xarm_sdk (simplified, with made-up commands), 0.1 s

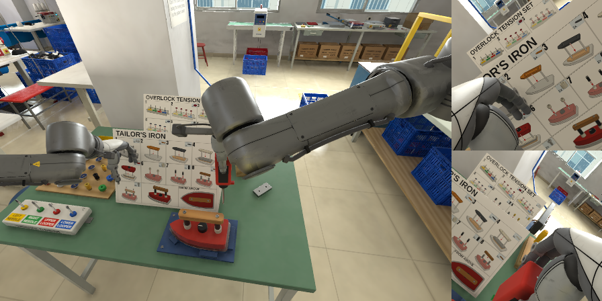R 510 74 340, -1 1 -100, 99 12 -1, 35, tips 14 23 134, 27 75 135, 7 75 135, -11 46 60. L 569 421 202, 0 0 -100, -100 0 0, 75, tips 11 -6 134, 26 -96 135, 7 -97 135, -11 -44 71. Base. Head 8 40. Camera 139 15 693, 76 10 -65, 14 -99 0
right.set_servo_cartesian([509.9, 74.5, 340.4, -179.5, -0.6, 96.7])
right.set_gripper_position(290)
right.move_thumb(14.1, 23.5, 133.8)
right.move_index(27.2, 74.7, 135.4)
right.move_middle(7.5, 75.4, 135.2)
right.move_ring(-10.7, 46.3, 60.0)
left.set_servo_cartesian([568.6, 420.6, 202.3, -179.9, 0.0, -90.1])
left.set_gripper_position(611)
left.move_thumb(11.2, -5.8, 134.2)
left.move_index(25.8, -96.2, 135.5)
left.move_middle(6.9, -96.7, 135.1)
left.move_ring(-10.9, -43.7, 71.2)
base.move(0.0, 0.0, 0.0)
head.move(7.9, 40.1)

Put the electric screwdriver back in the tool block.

right.set_servo_cartesian([558.0, 60.8, 328.8, -179.7, -0.5, 97.1])
right.set_gripper_position(168)
right.move_thumb(16.2, 68.0, 115.7)
right.move_index(23.6, 52.9, 128.4)
right.move_middle(5.7, 53.5, 126.0)
right.move_ring(-10.7, 45.6, 60.2)
left.set_servo_cartesian([569.1, 420.3, 202.1, -179.9, 0.0, -90.1])
left.move_thumb(11.2, -5.7, 134.2)
left.move_index(25.7, -96.1, 135.4)
left.move_middle(6.9, -96.9, 135.2)
left.move_ring(-10.8, -43.7, 71.3)
